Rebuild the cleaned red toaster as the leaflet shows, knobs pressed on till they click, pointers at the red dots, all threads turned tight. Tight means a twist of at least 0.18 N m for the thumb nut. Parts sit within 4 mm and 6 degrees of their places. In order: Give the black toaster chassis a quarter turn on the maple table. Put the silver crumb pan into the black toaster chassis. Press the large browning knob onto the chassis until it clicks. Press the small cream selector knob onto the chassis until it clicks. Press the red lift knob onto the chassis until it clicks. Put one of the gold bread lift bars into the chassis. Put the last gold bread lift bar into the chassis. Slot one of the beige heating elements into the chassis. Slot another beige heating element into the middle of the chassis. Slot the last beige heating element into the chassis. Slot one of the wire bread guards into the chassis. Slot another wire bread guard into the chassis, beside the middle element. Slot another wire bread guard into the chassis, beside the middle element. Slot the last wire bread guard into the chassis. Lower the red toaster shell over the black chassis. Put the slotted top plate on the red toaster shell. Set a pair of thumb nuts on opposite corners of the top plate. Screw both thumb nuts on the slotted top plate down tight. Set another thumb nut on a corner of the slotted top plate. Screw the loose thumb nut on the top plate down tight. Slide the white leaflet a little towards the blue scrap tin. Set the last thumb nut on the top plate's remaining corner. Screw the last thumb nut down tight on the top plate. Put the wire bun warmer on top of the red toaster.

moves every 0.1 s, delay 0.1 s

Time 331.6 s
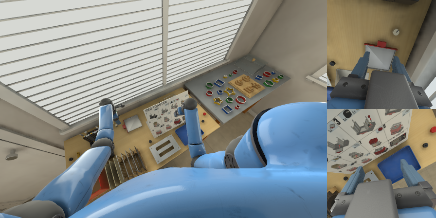C556 R533681360496596529599499514094e545653269 L404704361501600499454501589060e426634285

hold
L500499500
hold
hold
hold
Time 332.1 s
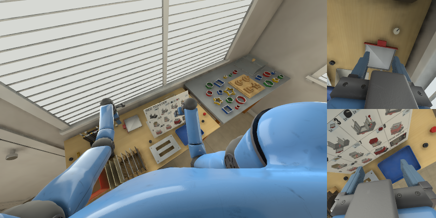C556 R533681360496596529599499514094e545653269 L404704361501600499454501589060e426634285

hold
hold
R500501500 L500501500
R500507500e500508500 L500507500e501508500
R500516499e500517500 L501515500e501517500
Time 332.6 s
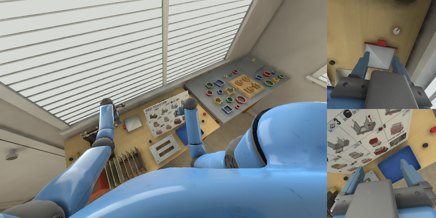C556 R534681361496596529599499514094e545653269 L404705361501600500454501589060e426633286

R500522500e500521499 L501522500e501521500
R500526501e500521498 L500526501e500519501
R500524500e500520498 L499524500e500519501
R500519499e500520500 L500519499e500520500
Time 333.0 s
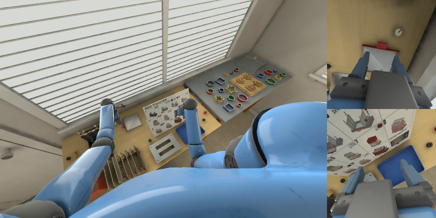C556 R533683360496596529599499514094e545653268 L404706361501600499454501589060e426633286

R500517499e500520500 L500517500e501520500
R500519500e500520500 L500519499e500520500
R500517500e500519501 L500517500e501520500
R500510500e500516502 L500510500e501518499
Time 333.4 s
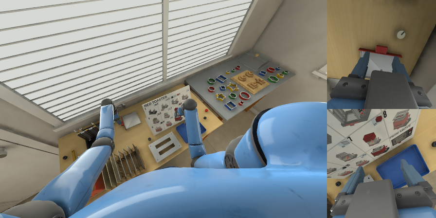C556 R533682360496596529599499514094e545653269 L404706361501600499454501589060e426633286

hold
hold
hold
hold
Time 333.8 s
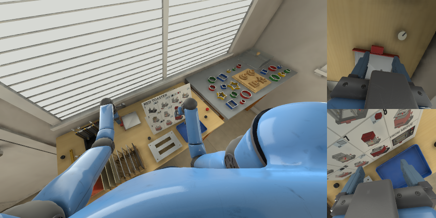C556 R533681360496596529599499514094e545653269 L404704361501600499454501589060e426634285

hold
L501500499
L504500492500501501500
L506500484500502501500
